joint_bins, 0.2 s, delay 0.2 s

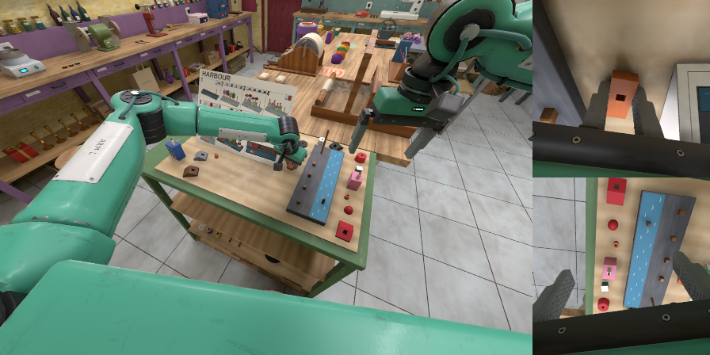R joints 118 49 -93 118 -66 97 -109, 460 -199 284, 0 0 -100, 0 100 0, 110. L joints 91 17 -105 90 -105 61 -131, 649 -26 27, 31 -17 -94, 50 87 0, 25. Torso joints 604. Base. Camera 132 10 541, 64 9 -76, 14 -99 0

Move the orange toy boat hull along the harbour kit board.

128 128 128 128 128 128 128 255 136 134 131 142 132 135 133 0 128 128 128 128
